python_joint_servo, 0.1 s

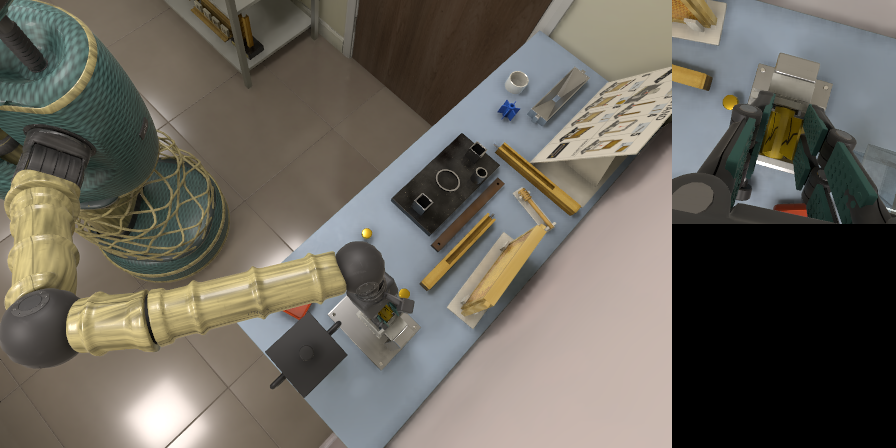R joints 141 45 39 82 -72 -71 -114, 874 -472 189, 34 -16 -93, -65 -75 -11, 29. Torso joints 452. Base. Camera 734 -608 1091, 2 33 -94, 100 8 5
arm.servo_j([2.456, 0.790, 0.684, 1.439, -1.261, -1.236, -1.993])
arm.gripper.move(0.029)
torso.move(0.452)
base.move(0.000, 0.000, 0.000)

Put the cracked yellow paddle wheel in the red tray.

arm.servo_j([2.473, 0.776, 0.700, 1.404, -1.239, -1.275, -2.019])
arm.gripper.move(0.021)
